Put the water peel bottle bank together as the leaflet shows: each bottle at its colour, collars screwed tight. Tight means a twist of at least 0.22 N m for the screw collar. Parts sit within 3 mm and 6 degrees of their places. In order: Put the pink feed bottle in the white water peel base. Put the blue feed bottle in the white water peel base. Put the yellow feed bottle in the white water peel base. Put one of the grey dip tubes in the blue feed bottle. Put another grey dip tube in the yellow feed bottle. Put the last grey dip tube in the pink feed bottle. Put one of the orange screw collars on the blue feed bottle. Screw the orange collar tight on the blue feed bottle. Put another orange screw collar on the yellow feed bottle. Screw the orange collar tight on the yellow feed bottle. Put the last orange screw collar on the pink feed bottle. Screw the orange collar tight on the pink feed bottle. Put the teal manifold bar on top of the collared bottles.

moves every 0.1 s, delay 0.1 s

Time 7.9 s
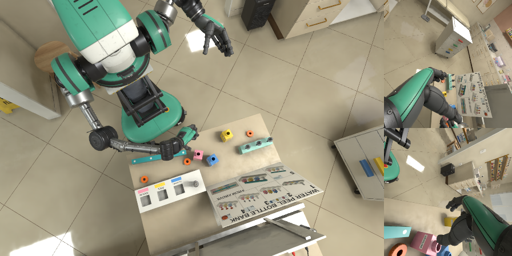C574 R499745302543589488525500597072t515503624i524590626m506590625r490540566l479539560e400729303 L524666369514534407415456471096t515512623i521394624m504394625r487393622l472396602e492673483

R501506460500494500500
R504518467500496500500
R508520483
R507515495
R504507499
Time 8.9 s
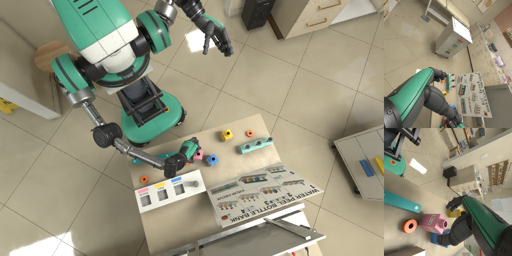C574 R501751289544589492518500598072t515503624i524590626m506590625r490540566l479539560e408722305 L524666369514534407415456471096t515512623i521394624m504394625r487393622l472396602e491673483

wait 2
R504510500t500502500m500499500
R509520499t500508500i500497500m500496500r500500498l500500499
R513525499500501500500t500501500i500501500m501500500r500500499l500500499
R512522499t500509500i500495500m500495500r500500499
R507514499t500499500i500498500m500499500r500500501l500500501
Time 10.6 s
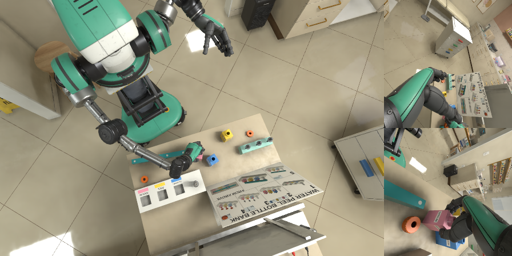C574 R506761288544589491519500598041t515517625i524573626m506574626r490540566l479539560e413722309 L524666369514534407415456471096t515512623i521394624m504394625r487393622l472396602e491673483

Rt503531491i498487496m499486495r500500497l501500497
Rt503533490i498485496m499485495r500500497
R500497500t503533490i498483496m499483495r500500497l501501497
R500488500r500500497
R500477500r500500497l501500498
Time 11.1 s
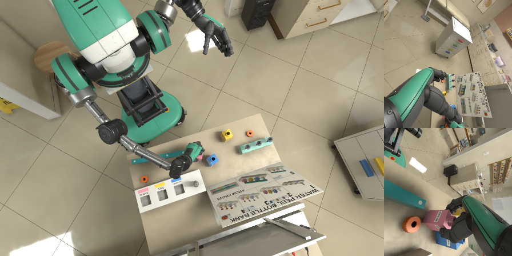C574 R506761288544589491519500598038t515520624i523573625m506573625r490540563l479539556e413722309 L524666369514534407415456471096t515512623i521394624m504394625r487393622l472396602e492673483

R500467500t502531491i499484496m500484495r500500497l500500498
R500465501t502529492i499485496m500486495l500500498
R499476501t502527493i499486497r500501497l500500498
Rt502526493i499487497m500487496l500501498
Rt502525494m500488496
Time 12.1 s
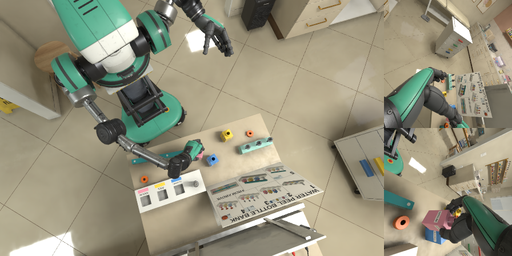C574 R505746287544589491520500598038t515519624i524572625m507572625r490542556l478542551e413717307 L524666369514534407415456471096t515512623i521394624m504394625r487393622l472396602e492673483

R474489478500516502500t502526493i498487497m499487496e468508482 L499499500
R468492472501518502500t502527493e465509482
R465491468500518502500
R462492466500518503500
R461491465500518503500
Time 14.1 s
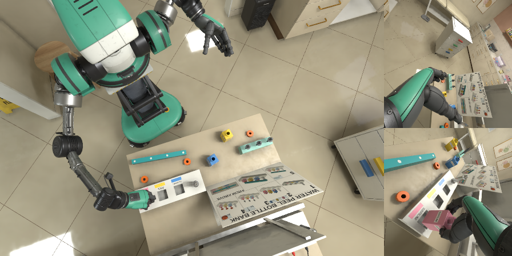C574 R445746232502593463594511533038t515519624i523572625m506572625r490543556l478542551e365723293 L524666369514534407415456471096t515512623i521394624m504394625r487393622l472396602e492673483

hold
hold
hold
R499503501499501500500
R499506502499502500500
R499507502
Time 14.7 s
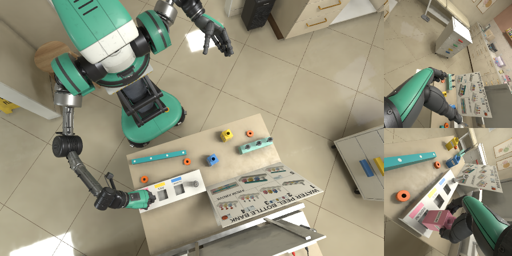C574 R444748232501592461594512531038t515519624i523572625m506572625r490543556l478542551e364724293 L524666369514534407415456471096t515512623i521394624m504394625r487393622l472396602e492673483

R501505501
R502503499500500499500
R503502498499500497500
R499504501497500493500
R494506504495500490500
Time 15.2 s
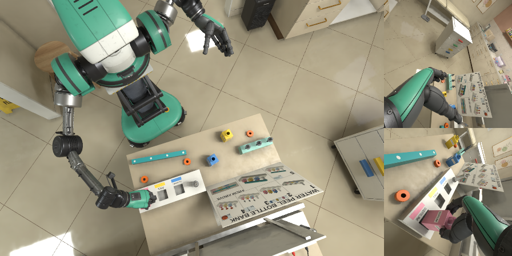C574 R445750232504592460595509531038t515519624i523572625m506572625r490543556l478542551e363725293 L524666369514534407415456471096t515512623i521394624m504394625r487393622l472396602e492673483

R493510505495500490500
R495512503497500493500
R497511502
R498510502
R499508501
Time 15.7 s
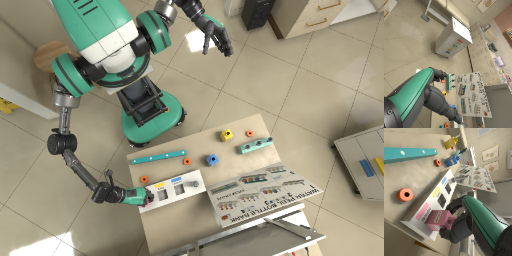C574 R443754233514588455595500530038t515519624i523572625m506572625r490543556l478542551e354731297 L524666369514534407415456471096t515512623i521394624m504394625r487393622l472396602e492673483

R500506501
hold
R500501500
hold
R500501500
Rt502520496i499490498m500490497
Rt501507499i500497499m500496499
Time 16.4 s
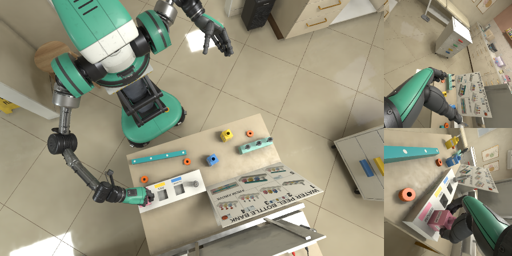C574 R443756233514588455595500530038t515519624i523572625m506572625r490543556l478542551e353732297 L524666369514534407415456471096t515512623i521394624m504394625r487393622l472396602e492673483

R500500500t500499500i500501500m500501500
R500499500t500499500i500501500
R500497501t500499500i500502500m500502500
R498488506t500499500i500502500m500502500
R496476511t500495500i500505500m500506500r500499501l500499501e491490499
R496463511t500491500i500510500m500511500r500499502
R497456507t500493500i500509500r500498506l501498505
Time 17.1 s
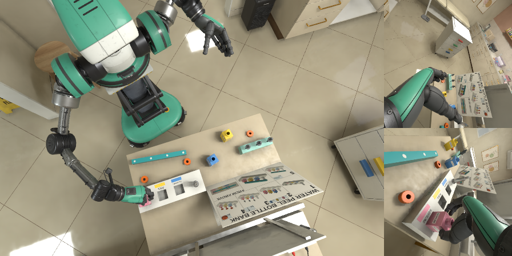C574 R442752236514588455595500530046t515515624i523576625m506576626r490543556l478541551e351731297 L524666369514534407415456471096t515512623i521394624m504394625r487393622l472396602e491673483

R499459503i500506500r500499504l501499504
R500466501
R500480500r500498503l500500502
Rr500498503
Rr500499503l500500502
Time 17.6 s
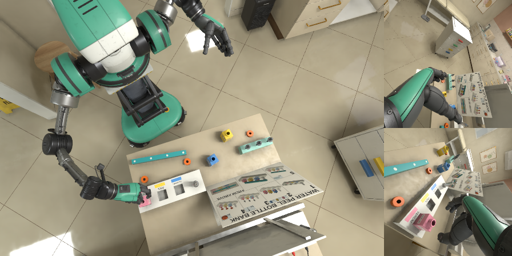C574 R441734238514588455595500530063t515508624i524585625m506586625r490540562l479540556e353724295 L524666369514534407415456471096t515512623i521394624m504394625r487393622l472396602e491673483

Rl500500502
R500499500r500501502 L500499500
R500493500499500500500e502497501 L499494501e504498500
R500484501l501500501e505492503 L499486502e508492500
R500476501e507485505 L499477503499500500500e510484500
R499471501e508480506 L499473502e509478499
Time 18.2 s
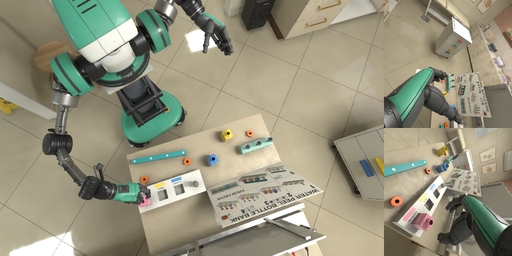C574 R441731238514588455595500530063t515508624i524585625m506586625r490540566l478540559e354723295 L524663369514534407415456471096t515512623i521394624m504394625r487393622l472396602e493672483

R499473501e507479506 L499474501e507476499
R500477500500500500500e506480506 L500477500e505476500
R500480499e505480506 L501479499e505477500
R500480499e505479506 L501479498e505477500
R500481500e506480506 L500479498e505477499
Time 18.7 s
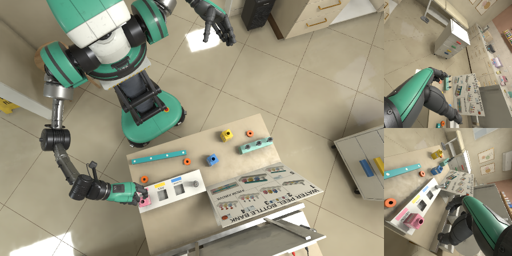C574 R441716238515588455595500530063t515508624i524585625m506586625r490540566l479540559e358710298 L524649369514534407415456471096t515512623i521394624m504394625r487393622l472396602e497658483

R501483500e506481506 L501482499e505479499
R501490499e505486506 L501489499e506485500
R501498499e503495504 L501497499501500500500e505494499
hold
hold
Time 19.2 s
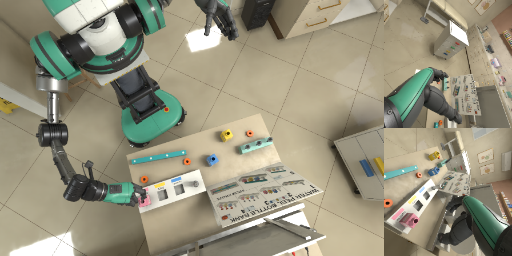C574 R441711238514588455595500531063t515508624i524585625m506586625r490540566l479540559e360705301 L524643369514534407415456471096t515512623i521394624m504394625r487393622l472396602e499652482

R500498500500500500500
hold
B501501500
B503507499
B507515497
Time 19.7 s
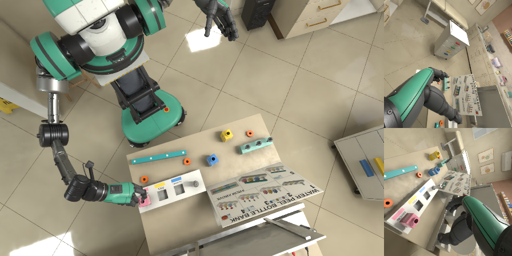C574 R442711238514588455595500530063t515508624i524585625m506586625r490540566l479540559e361705300 L524643369514535407415456471096t515512623i521394624m504394625r487393622l472396602e500652482

B512523496
B517531495
B521539494
B524546492
L502500500 B527551491
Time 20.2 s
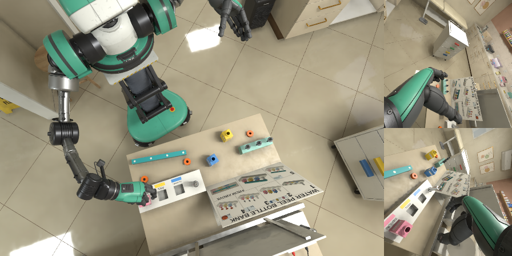C574 R453711238514588455596500529063t515508624i524585625m506586625r490540566l479540559e373705302 L538643368513535407415456472096t515512623i521394624m504394625r487393622l472396602e515652482

R501499500 B530556490
B532560490
B534564489
B535565489
B535565489
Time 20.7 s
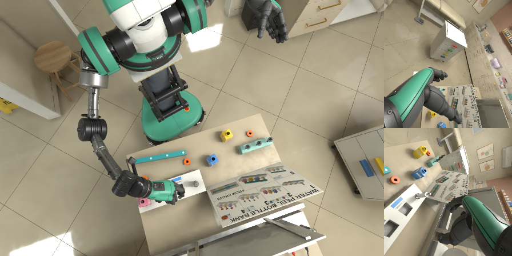C574 R480711240512588454597500526063t515508624i524585625m506586625r490540566l479540559e402705306 L569643366510535407414456475096t515512623i521394624m504394625r487393622l472396602e550651481

B534564489
B533563489
B532559490
B530555491
B527550492
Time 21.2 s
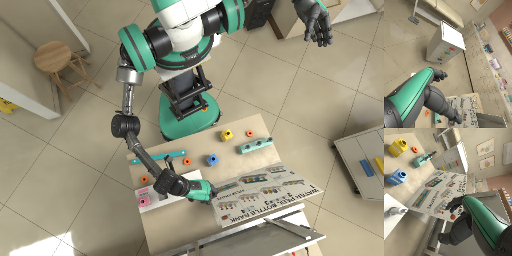C574 R511711240510588454598500522063t515508624i524585625m506586625r490540566l479540559e435705310 L605643363506535406413456478096t515512623i521394624m504394625r487393622l472396602e590651478

B523544492
B519537494
B515529495
B511521497
B506512498
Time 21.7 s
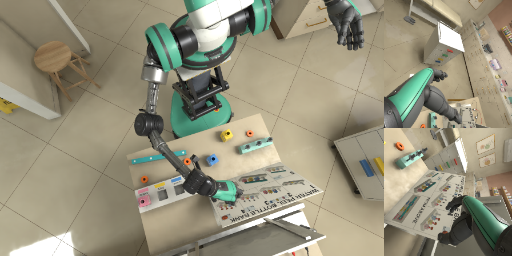C574 R531711239509588453598501520063t515508624i524585625m506586625r490540566l479540559e456705311 L628643360503535406412456480096t515512623i521394624m504394625r487393622l472396602e615652476

hold
hold
hold
hold
hold
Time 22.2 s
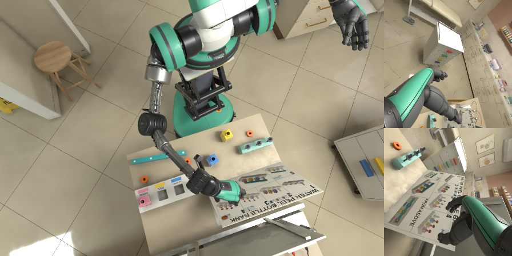C574 R533711239509588453598500519063t515508624i524585625m506586625r490540566l479540559e460705311 L630643360503534406412456481096t515512623i521394624m504394625r487393622l472396602e619652475

R499495509501497501500
R495493520502495501500t500498500i500503500m500503500
R490503533502493501500t500497500
R488519542503491500500
R488528546503491501500i500501500
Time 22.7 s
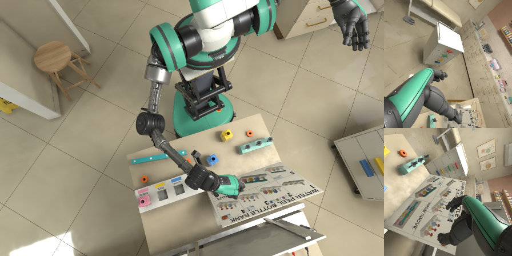C574 R532710247511589455597501525066t514506624i524587625m506588626r490540566l479540559e456706313 L631643360503535406412456481096t515512623i521394624m504394625r487393622l472396602e619651475

R489532546503491501500t501498500i500503500m500502500
R489534546503491501500
R489535545504491501500t500498500m500502500
R489536544504491501500t500499500
R490537542504491501500
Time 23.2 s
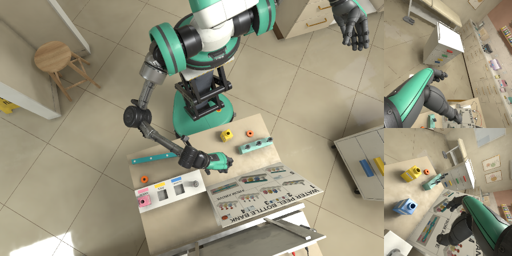C574 R525728272517591462591501542072t515503624i524591625m506590625r490540566l479540559e436717326 L630643360503535406412456481096t515512623i521394624m504394625r487393622l472396602e619652476

R491539538503491501500
R493540531503492501500
R498536517
R501530505
R502519499
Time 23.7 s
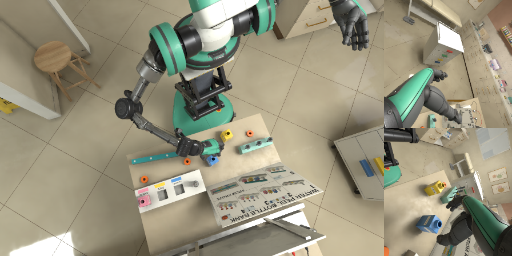C574 R522746287519593467585500552073t515503624i524591625m506591625r490540566l479540559e429720335 L630643360503534406412456481096t515512623i521394624m504394625r487393622l472396602e619652476

R501508498
R500502499
R500500500
hold
hold
hold
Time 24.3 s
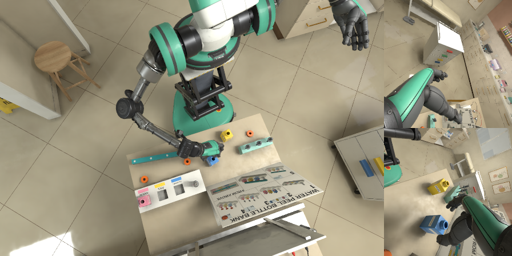C574 R523751287519593468585500552073t515503624i524591625m506591625r490540566l479540559e430722336 L630643360503535406412456481096t515512623i521394624m504394625r487393622l472396602e619651475

R503510496t500503500i500499500m500499500
R505520492500501500500t500508500i500496500m500496499r500500499l500500499
R506525490t500501500i500499500m500499500r500500501l500499500
R506523490500501500500t500509500i500495500m500495500r500500499
R504515494500501500500t500499500i500499500m500499500r500500501l500500501
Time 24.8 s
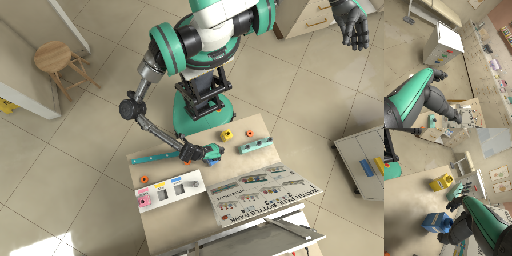C574 R524759283519593468586500551066t515507624i524588625m506588625r490540566l479539559e432724336 L630643360503535406412456481096t515512623i521394624m504394625r487393622l472396602e619651476

hold
Rt500496500m500501500
Rt500502500i500497500m500497500
Rt500509500i500491500m500491500
Rt500511500i500488500m500488500
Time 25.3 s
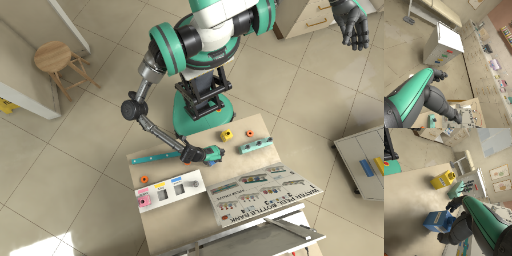C574 R525761282519593468586500551057t515511625i524583625m506583625r490540567l479539560e434726336 L630643360503535406412456481096t515512623i521394624m504394625r487393622l472396602e619651476

Rt500511500i500488500m500488500
Rt500510500i500493500m500493500
Rt500506499i500497499m500498499r500500499l500500499
Rt501518496i499493498m500493497r500500497l500500497
Rt503529491i498486497m499487495
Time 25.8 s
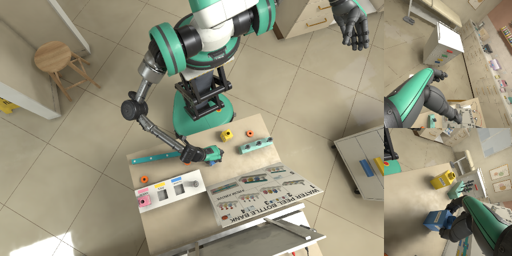C574 R525761282519593468586500551041t515519625i524574625m506575625r490540566l479539559e434726336 L630643360503535406412456481096t515512623i521394624m504394625r487393622l472396602e619651475

R500498500t503530491i498485497m499486496r500500497l501501497
R500488500t503531490i499482496m499483495r500500497
R500477499i499481496r500500497l501501498
R500468500r500500497l500500498
R500466500t502531490i498483496m500484495r500500497l500500498
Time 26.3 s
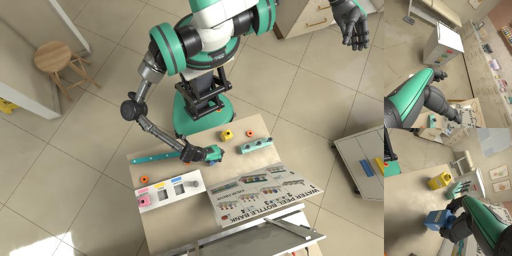C574 R525755282519593468586500551038t516520624i524573625m506573625r490540561l479540555e434724335 L630643360503535406412456481096t515512623i521394624m504394625r487393622l472396602e619651475

R499476500t502530491m500485495l500500498
Rt502528492i499485497m500486496r500501497l500501498
R500499500t502527492l500501498
Ri499486497
R500497500t501525493m499487496r499501499l500501499
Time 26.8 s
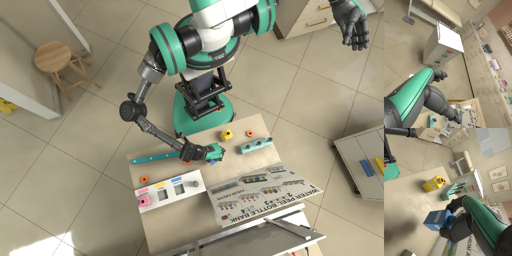C574 R525748282519593468586500550038t515520624i524573625m506573625r491541557l478541552e434722332 L630643360503535406412456481096t515512623i521394624m504394625r487393622l472396602e619651475

R497486501500502501500t501524493i498487497
R491474502501504503500t501524494r499502499
R475472504502505504500m500488496
R458478503502506505500t502525493m500487496
R451488491503506505500
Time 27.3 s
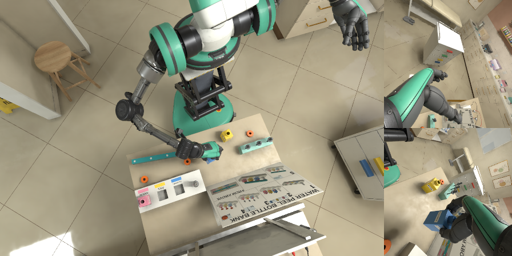C574 R518738283513594468589503546038t515520624i523573625m506573625r490543556l478542551e431718331 L631643360503535406412456481096t515512623i521394624m504394625r487393622l472396602e619651476

R453495475503506504500t502526493i499486497
R460501460502506504500t502528493i499485497m500486496
R466503453501505504500
R471503449501504504500
R473504448501504504500
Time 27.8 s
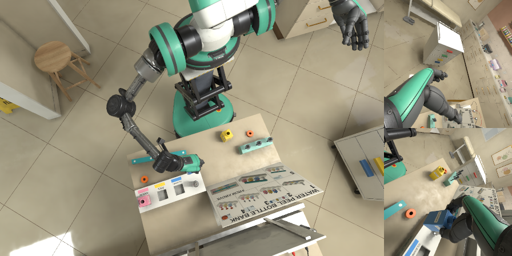C574 R497737267504596471593507537038t515520624i524573626m507573625r490543556l478542551e424711332 L630643360503535406412456481096t515512623i521394624m504394625r487393622l472396602e619652476

R474507450501504504500t502526493i498487497m499487496
R477511455501504503500
R484517468t502525493i499488497m499488496
R492522483
R497517493
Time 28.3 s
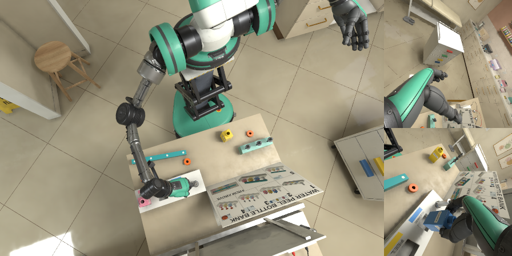C574 R485744246499596473594510532038t515520624i524573625m506573625r490543556l478542551e435710323 L630643360503535406412456481096t515512623i521394624m504394625r487393622l472396602e619651475

R499508498499500501500
hold
Rt502526493i498487497
R500500500
hold
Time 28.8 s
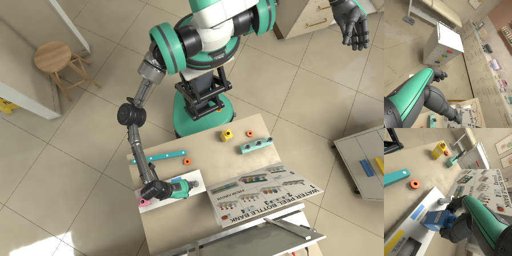C574 R485746245498596472594511532038t515520624i523573625m506573625r490543556l478542551e436711323 L630643360503535406412456481096t515512623i521394624m504394625r487393622l472396602e619651476

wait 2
R500503502499501499500
R499507503
R499507502499501499500
R500506501
R503503499499500499500
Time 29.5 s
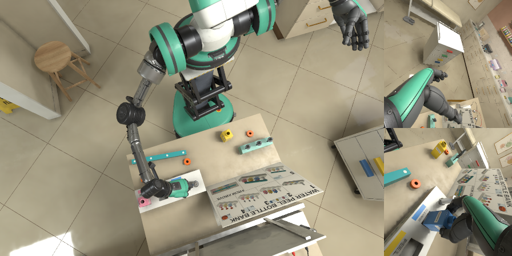C574 R485748246499596471595510531038t515520624i523573625m506573625r490543556l478542551e434712324 L630643360503535406412456481096t515512623i521394624m504394625r487393622l472396602e619651475

R504503499499500498500
R499504501497500494500
R494507504495500490500
R493508504495500490500
R494509503497500493500
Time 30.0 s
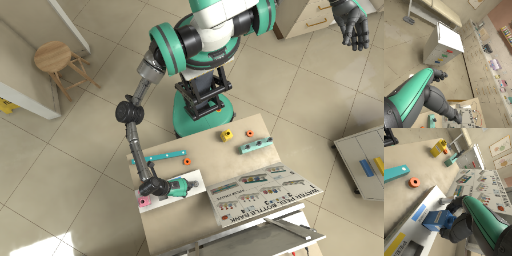C574 R484751246506594467595505530038t515519624i523573625m506573625r490543556l478542551e432714328 L630643360503535406412456481096t515512623i521394624m504394625r487393622l472396602e619651475

R497510502
R498510501
R499508501
R499506500t503527493m499487496
hold
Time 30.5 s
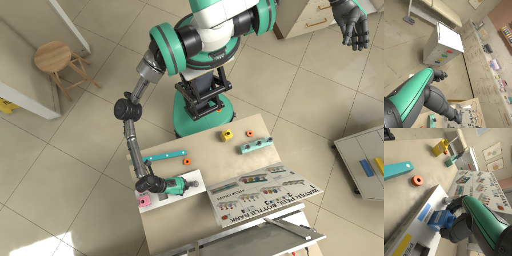C574 R483756247511593465595500530038t515520624i523573625m506573625r490543556l478542551e429716331 L631643360503535406412456481096t515512623i521394624m504394625r487393622l472396602e619652476

R500502500
R500502500500500500500
hold
Rt502521495i500490498m500490497
Rt501507499i500497499m500497499
R500501500t500499500i500501500m500501500
R500500500t500499500m500501500
R499497500t500499500i500502500m500502500
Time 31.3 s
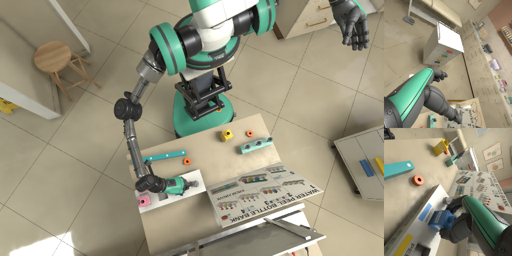C574 R483756247512593464595499530042t514518624i523574625m506574625r490543556l478542551e429716331 L630643360503535406412456481096t515512623i521394624m504394625r487393622l472396602e619651475

R498488504t500498500i500502500m500502500
R498477509t500494500i500506500m500505500r500499501l500499501
R502470515t500490500i500510500m500510500r501497503l500500503
R508470519500499500500t500492500r500498506l500499504
R520477528500498500500t501496500r500499504l501498506
